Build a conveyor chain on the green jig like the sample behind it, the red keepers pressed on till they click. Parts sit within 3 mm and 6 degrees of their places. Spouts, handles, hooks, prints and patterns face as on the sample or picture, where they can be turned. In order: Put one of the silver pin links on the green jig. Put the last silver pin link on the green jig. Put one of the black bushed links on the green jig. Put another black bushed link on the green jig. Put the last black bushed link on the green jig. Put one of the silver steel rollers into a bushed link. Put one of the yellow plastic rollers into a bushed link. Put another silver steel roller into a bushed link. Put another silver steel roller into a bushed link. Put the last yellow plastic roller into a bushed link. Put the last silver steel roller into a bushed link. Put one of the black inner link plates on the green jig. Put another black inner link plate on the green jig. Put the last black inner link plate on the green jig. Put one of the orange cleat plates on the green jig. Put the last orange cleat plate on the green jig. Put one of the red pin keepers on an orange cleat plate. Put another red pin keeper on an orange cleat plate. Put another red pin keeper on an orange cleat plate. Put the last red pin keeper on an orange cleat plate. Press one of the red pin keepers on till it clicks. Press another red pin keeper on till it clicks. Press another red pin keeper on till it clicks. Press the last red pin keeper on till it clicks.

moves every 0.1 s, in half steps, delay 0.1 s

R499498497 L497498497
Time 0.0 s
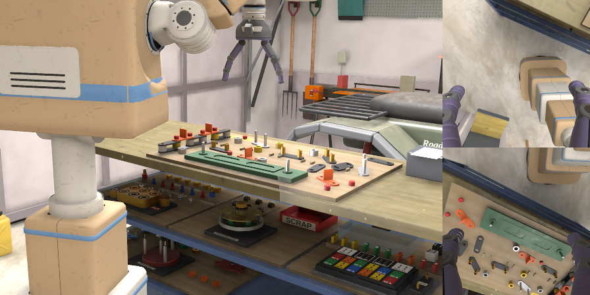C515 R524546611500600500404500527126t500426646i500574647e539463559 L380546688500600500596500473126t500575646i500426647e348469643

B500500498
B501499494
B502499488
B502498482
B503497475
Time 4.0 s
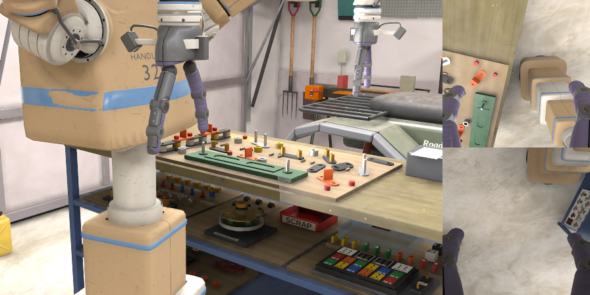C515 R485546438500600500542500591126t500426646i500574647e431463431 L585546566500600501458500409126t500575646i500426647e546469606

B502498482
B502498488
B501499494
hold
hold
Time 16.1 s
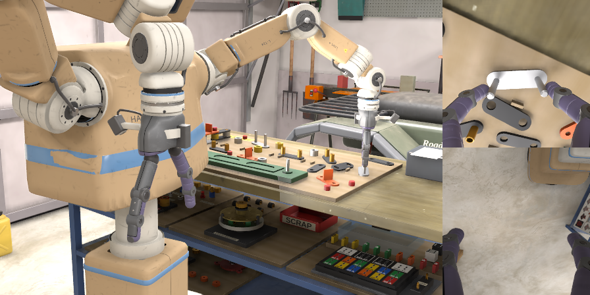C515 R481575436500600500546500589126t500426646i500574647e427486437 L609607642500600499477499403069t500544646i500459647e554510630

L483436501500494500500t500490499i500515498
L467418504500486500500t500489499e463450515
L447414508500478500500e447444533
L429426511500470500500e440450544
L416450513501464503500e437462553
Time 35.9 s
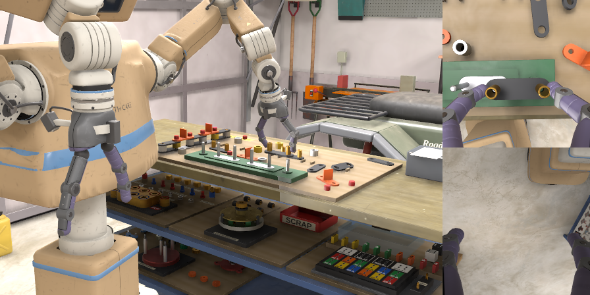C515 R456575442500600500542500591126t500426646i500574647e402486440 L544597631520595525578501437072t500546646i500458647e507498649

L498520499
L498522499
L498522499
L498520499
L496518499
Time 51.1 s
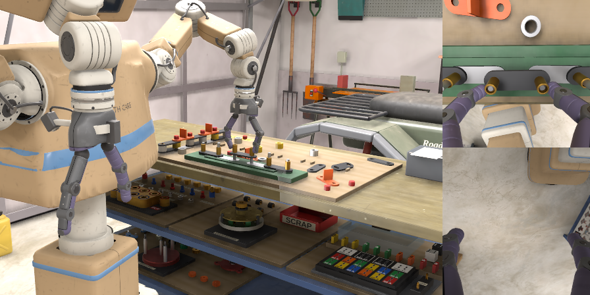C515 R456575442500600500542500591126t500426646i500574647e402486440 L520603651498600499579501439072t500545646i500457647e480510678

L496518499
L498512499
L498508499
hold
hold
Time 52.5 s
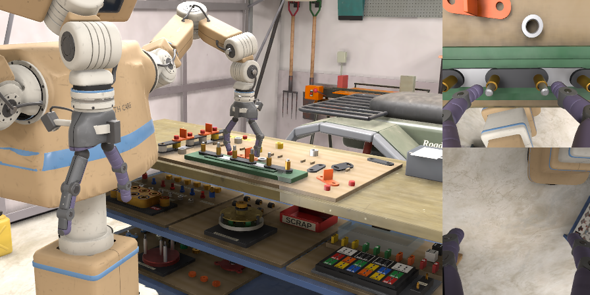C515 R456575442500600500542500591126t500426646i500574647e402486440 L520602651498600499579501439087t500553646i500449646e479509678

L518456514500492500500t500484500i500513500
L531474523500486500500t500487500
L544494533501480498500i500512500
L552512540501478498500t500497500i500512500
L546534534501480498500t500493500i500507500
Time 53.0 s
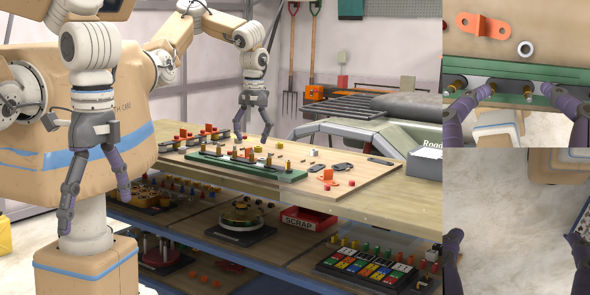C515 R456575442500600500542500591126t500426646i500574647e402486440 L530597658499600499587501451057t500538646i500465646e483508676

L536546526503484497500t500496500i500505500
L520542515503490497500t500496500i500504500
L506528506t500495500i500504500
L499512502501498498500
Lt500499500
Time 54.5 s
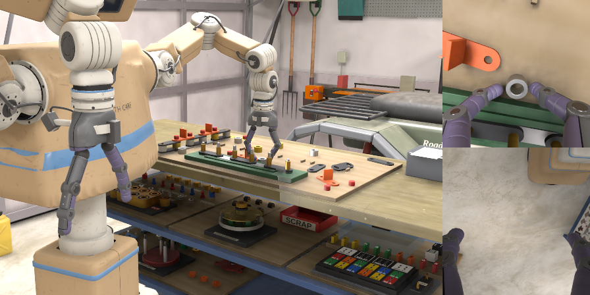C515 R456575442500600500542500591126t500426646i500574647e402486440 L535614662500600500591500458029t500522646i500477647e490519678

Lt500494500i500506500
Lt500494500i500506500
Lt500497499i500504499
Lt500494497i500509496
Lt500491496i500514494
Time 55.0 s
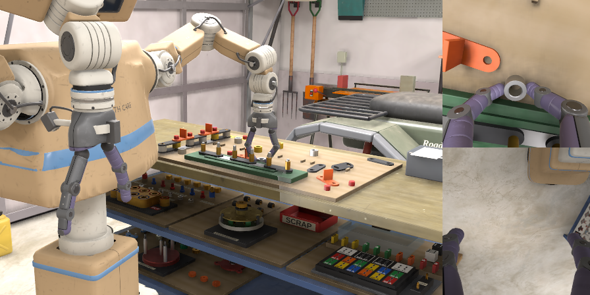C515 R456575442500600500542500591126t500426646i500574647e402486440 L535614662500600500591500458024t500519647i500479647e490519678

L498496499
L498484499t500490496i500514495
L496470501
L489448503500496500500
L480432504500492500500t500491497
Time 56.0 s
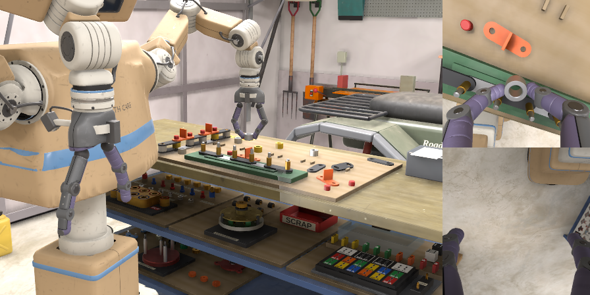C515 R456575442500600500542500591126t500426646i500574647e402486440 L521595666500600500598500481022t500519646i500480646e471505678

L430496521499466502500
L428498521500464500500
L426498522500464500500
L428498521500466500500
L430502521499466502500
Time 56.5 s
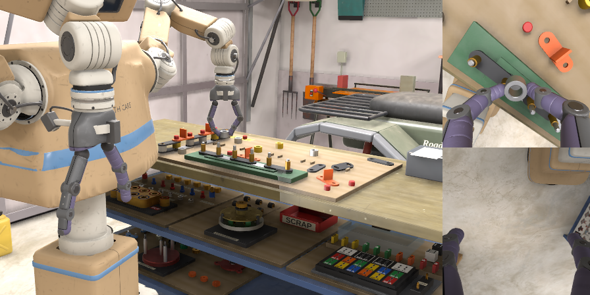C515 R456575442500600500542500591126t500426646i500574647e402486440 L503595672501600500599499513022t500519646i500480646e452503678

L437508520499470502500
L444514518499474502500
L458514512500480500500
L474510508500488500500
L486502504
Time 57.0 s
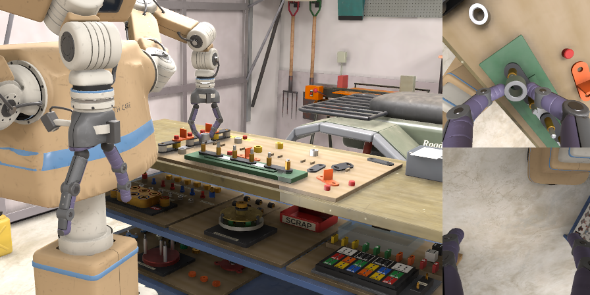C515 R456575442500600500542500591126t500426646i500574647e402486440 L490598676500600499594500534022t500519646i500480646e441505676

L496498501502498501500
hold
hold
L497500501
L497506501
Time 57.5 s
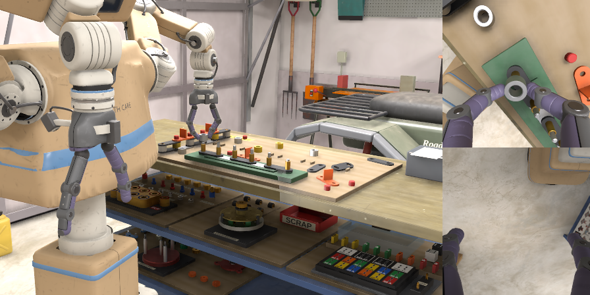C515 R456575442500600500542500591126t500426646i500574647e402486440 L490599676500600500594500535022t500519646i500480646e441505676

L497512501
L498516499
L498520499
L498520499
L498520499
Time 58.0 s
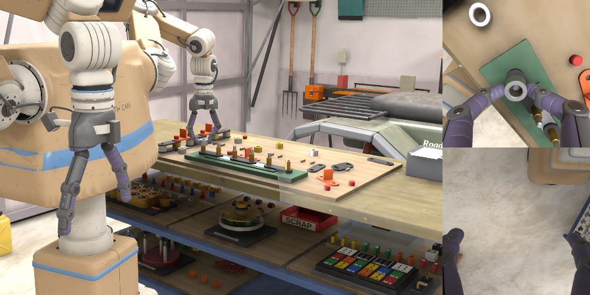C515 R456575442500600500542500591126t500426646i500574647e402486440 L490604677500600500594500535022t500519646i500480646e443507678

L497518501
L497514501
L498508499
hold
hold
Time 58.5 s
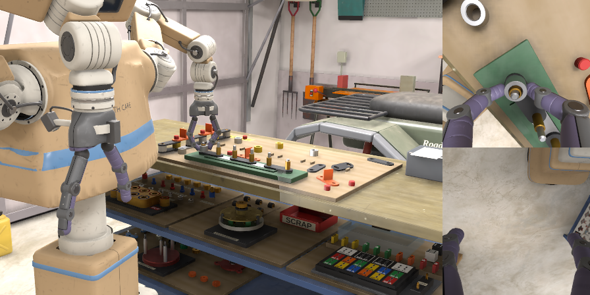C515 R456575442500600500542500591126t500426646i500574647e402486440 L490608677500600500594500535022t500519646i500480646e444509680

hold
L498496499
L497494497
L497496497
L499498497
L499502497
L498502499
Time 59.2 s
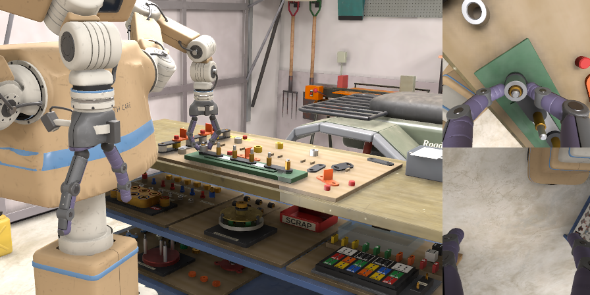C515 R456575442500600500542500591126t500426646i500574647e402486440 L490608676500600500594500535022t500519646i500480646e444509680

L498502499
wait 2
L498498499
L498496499
L499496497498500499500
L499496496496500499500
L499500497
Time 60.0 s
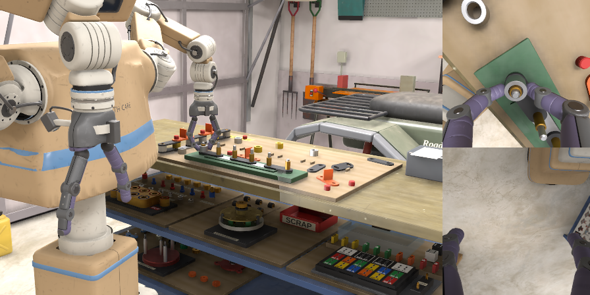C515 R456575442500600500542500591126t500426646i500574647e402486440 L490608676500600499594500535022t500519646i500480646e443509680

L499502497
L499504496
hold
L499504497
hold
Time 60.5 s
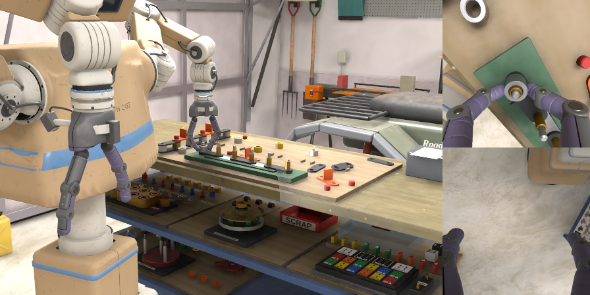C515 R456575442500600500542500591126t500426646i500574647e402486440 L490608676501600499594500535022t500519646i500480646e443510680

hold
Lt500493498i500510498
L499500497t500498499i500503499
Lt500501500i500499500
L499498497t500503500i500497500
L498488499t500505500i500495500
L497472501t500508500i500494500
L501454503t500505500i500496500
L509446505500496500500t500504500i500497500
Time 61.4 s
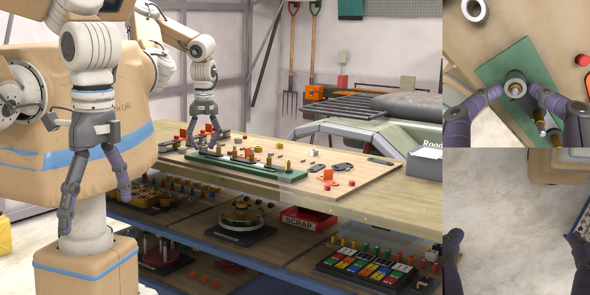C515 R456575442500600500542500591126t500426646i500574647e402486440 L490605676501600499594500535035t500526646i500475646e442507678

L526458517500490500500t500501500
L546476527500484500500
L567490539500478500500
L578498546500474500500
L583504550502470501500
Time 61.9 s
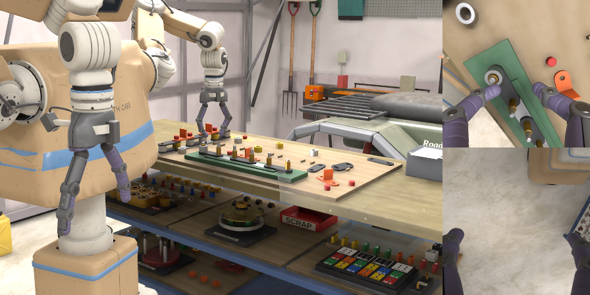C515 R456575442500600500542500591126t500426646i500574647e402486440 L504598684500600498587501549039t500528646i500473646e454506679

L586510551503470499500
L585516549503470499500
L583522550503472499500
L576526546503474499500
L567526539503476499500
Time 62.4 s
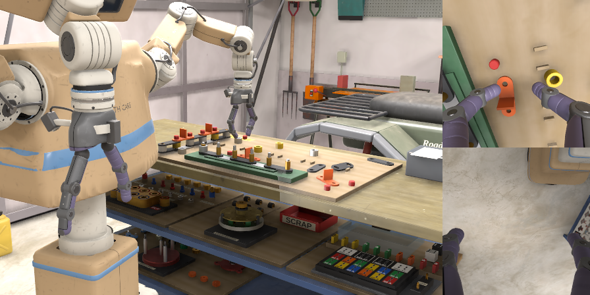C515 R456575442500600500542500591126t500426646i500574647e402486440 L525602696500600499572501569039t500528646i500473646e479515681

L548520528503482499500e561528488
L528512517503490499500e541518490
L512502508503496499500
L501498503
hold
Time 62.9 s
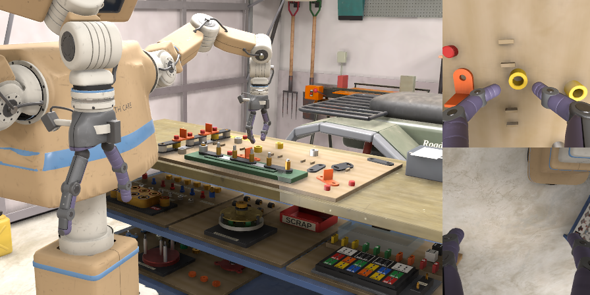C515 R456575442500600500542500591126t500426646i500574647e402487440 L535607701500600500564501577039t500528646i500473646e488520679

hold
L496504499
L496512499
L496522499
L498528499t500495500i500505500
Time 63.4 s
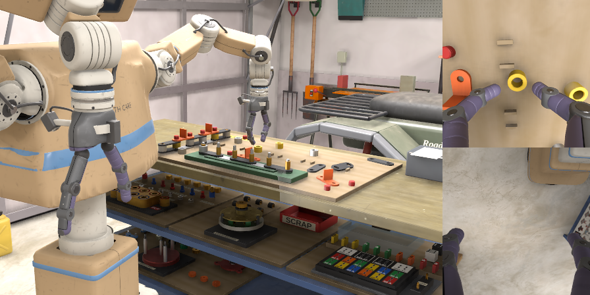C515 R456575442500600500542500591126t500426646i500574647e402486440 L535610701500600500564500577039t500528646i500473646e488521679

L496524499
L496516499t500495500
L499506497t500495500i500504500
Lt500495500i500504500
L496496499t500495500i500504500
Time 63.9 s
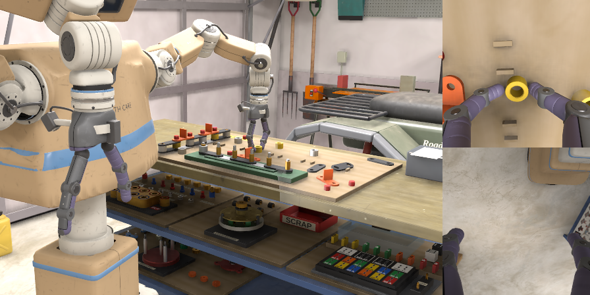C515 R456575442500600500542500591126t500426646i500574647e402486440 L535614701500600500564500577027t500521646i500478646e488524680

Lt500499500i500501500
Lt500496498i500506498
Lt500493497i500511496
Lt500491496i500513495
L496484499t500492497
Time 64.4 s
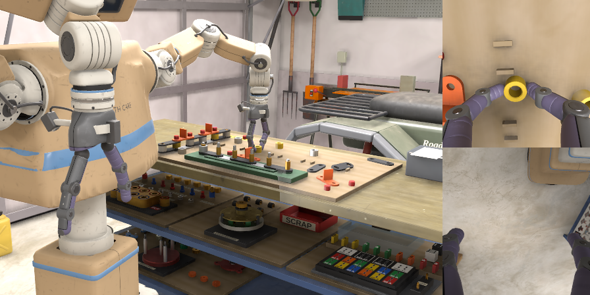C515 R456575442500600500542500591126t500426646i500574647e402486440 L535614701500600500564500577023t500519646i500480646e488524680

L496470499i500513496
L489448490
L480434479
L462428460e453442495
L446434445e437436492
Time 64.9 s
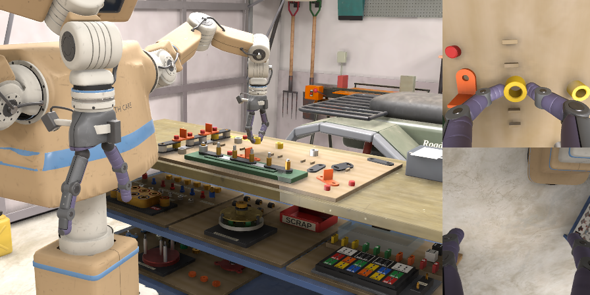C515 R456575442500600500542500591126t500426646i500574647e402487440 L533603698500600500564499577022t500519645i500480646e482514679

L432452432
L425474425
L425488421
L425496421
L428500424
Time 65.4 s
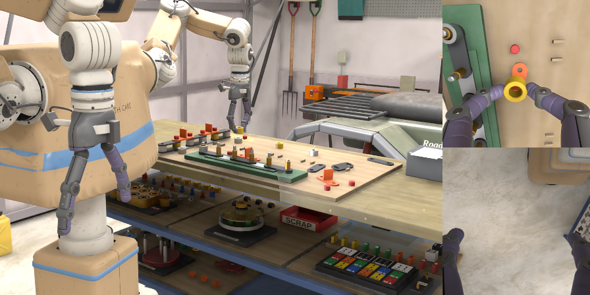C515 R456575442500600500542500591126t500426646i500574647e402487440 L514595680501600501564499577022t500519645i500480646e461506679

L436504433
L455506452
L472506470
L486504485
hold
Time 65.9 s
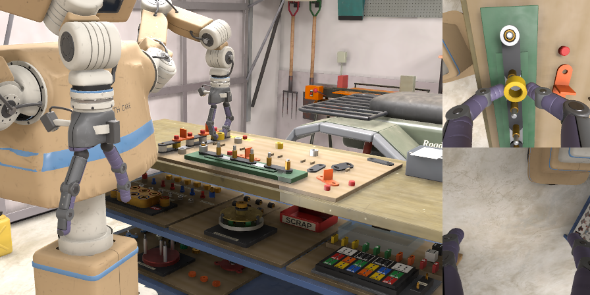C515 R456575442500600500542500591126t500426646i500574647e402487440 L502596667500600501564499577022t500519645i500480646e453505679

hold
hold
L498502499
L497508501
L497516501
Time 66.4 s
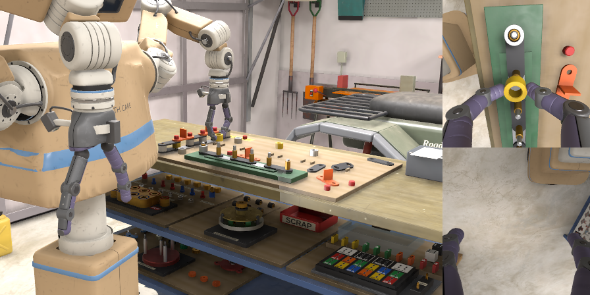C515 R456575442500600500542500591126t500426646i500574647e402487440 L502597666500600500564500577022t500519645i500480646e454506679

L498522499
L498524499
L498526499
L497526501
L498524499
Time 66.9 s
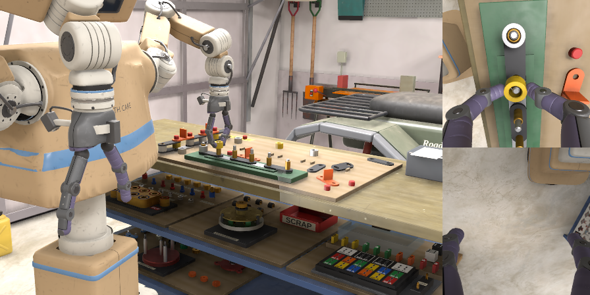C515 R456575442500600500542500591126t500426646i500574647e402487440 L502604666500600500564500577022t500519645i500480646e456509681

L498518499
L498510499
L498504499
hold
hold
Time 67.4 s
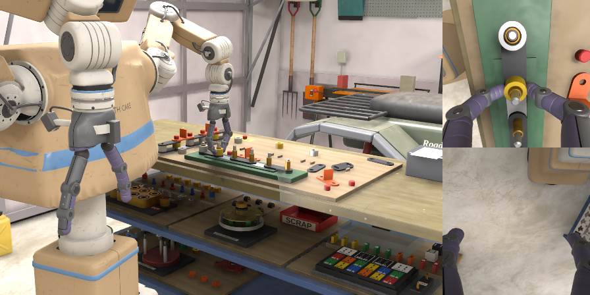C515 R456575442500600500542500591126t500426646i500574647e402487440 L502608666500600500564500577022t500519646i500480646e458511682

Lt500496499i500506498
L498496499t500499500i500500501
Lt500502500i500498500
L496494501t500504500i500496500
L496484501t500507500i500495500
L495468503t500503500i500498500
L484454512503500503500t500505500i500496500
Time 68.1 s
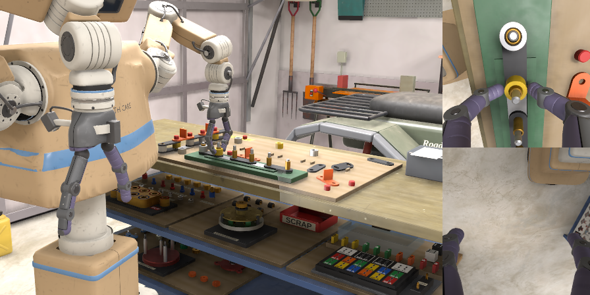C515 R456575442500600500542500591126t500426646i500574647e402487440 L502606667500600500564500577032t500524646i500476646e456509681

L469450524506500508500
L451464541510500514500
L433486556513500517500
L422506567517500520500
L419520568519500521500
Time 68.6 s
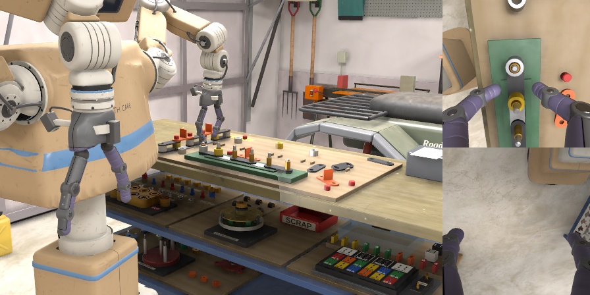C515 R456575442500600500542500591126t500426646i500574647e402487440 L490598677490599509564500577039t500528646i500473646e450502677

L425528564517500520500
L430534559515500518500
L451528541513500513500
L469518526508500509500
L484508512504500506500
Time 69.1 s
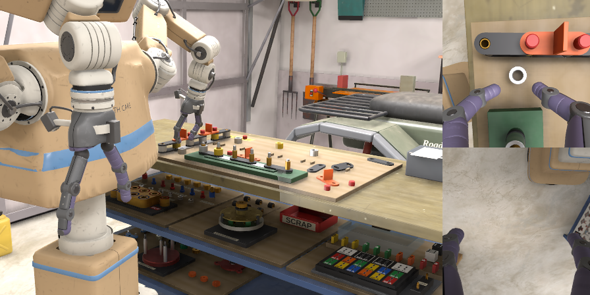C515 R456575442500600500542500591126t500426646i500574647e402487440 L473606692475595521564500577039t500528646i500472646e451504678

hold
hold
hold
L498504499
L498512499
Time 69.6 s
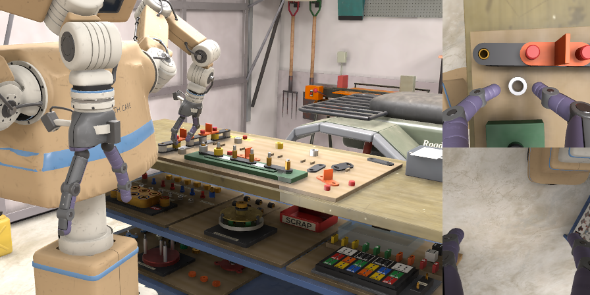C515 R456575442500600500542500591126t500426646i500574647e402487440 L472607693473594522564500577039t500528646i500472646e452505678

L498524499e505520512
L498530499t500495500i500505500e508526515
L497526501
L496516499
L496508499t500495500i500504500
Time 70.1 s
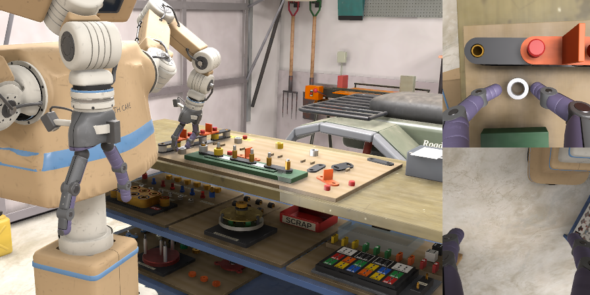C515 R456575442500600500542500591126t500426646i500574647e402487440 L472613693473594522564500577031t500524646i500476646e454509681

Li500504500
L498498499t500495500i500504500
Lt500498500i500505500
Lt500498499i500503499
Lt500495498i500508497
L498496499t500491497i500512496
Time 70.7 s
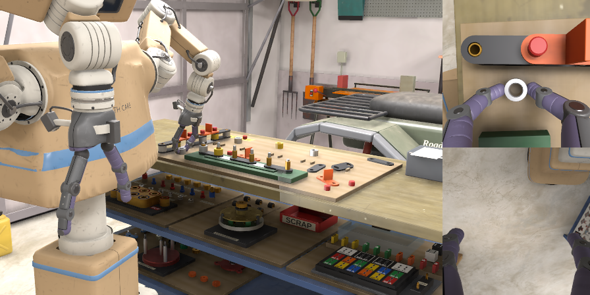C515 R456575442500600500542500591126t500426646i500574647e402487440 L472614693473594522564500577024t500520646i500480646e454510681

L498484499i500512496
L499470497t500491497i500512496
L505448491
L518430485i500513496e499452472
L536424467e519444466
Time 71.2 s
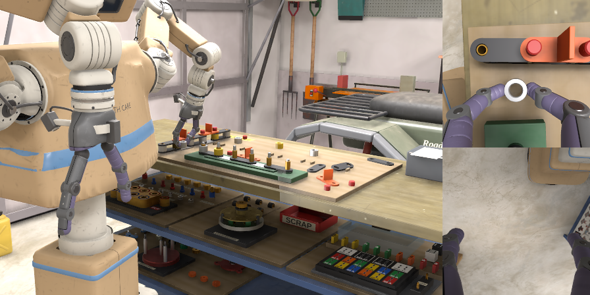C515 R456575442500600500542500591126t500426646i500574647e402487440 L474604691474594522564500577022t500519646i500480646e452503678

L551434452e536456472
L565458441e554480488
L573478436e575486489
L576492434e586488482
L577498432e588496480
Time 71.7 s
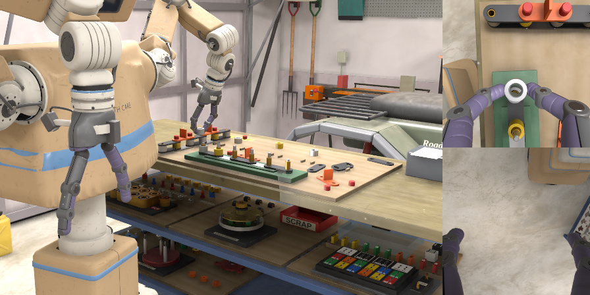C515 R456575442500600500542500591126t500426646i500574647e402487440 L494594674473594523564500577022t500519646i500480646e469496672

L577500432e588492470
L574500434e584494462
L569502436e576504466
L562506444e566510471
L544506462
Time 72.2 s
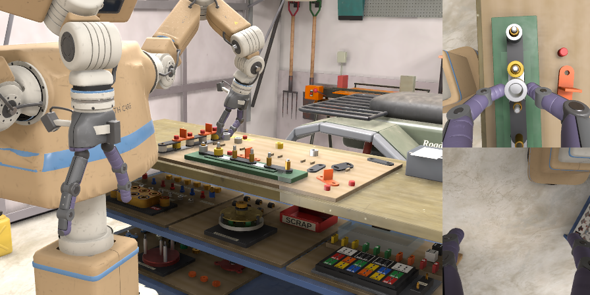C515 R456575442500600500542500591126t500426646i500574647e402487440 L511595659473594523564500577022t500519646i500480646e491496663

L524506476
L509502490
hold
L498498499499500497500
L498498499
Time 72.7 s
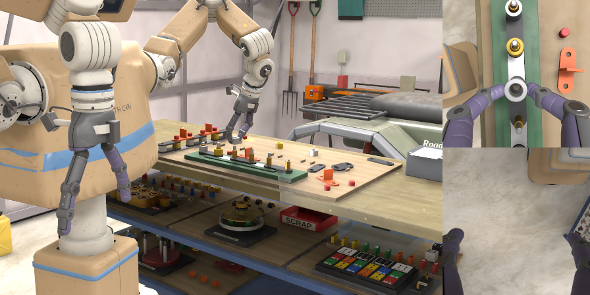C515 R456575442500600500542500591126t500426646i500574647e402487440 L514596656474594522564500577022t500519646i500480646e494497661

hold
hold
hold
L497496501
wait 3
L497502501
L497508501
L497516501
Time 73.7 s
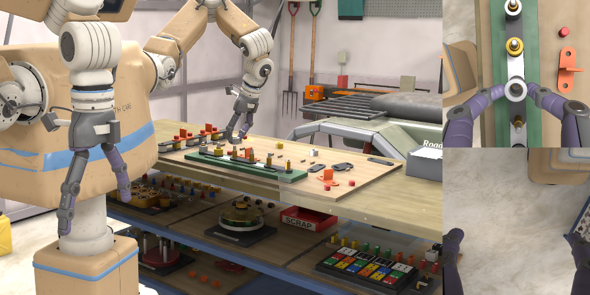C515 R456575442500600500542500591126t500426646i500574647e402487440 L514597656474594522564500577022t500519646i500480646e495498661

L497520501
L497524501
L498524499
L498524499
L496524499
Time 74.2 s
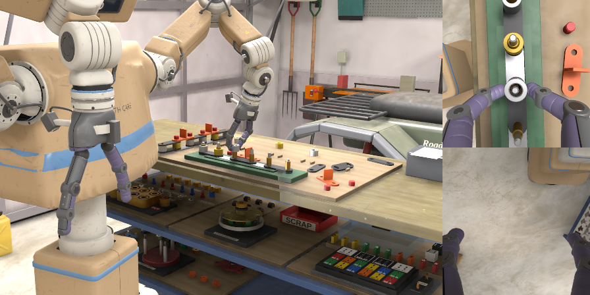C515 R456575442500600500542500591126t500426646i500574647e402487440 L515604656474594522564500577022t500519646i500480646e498502662

L496518499
L498510499
hold
hold
hold
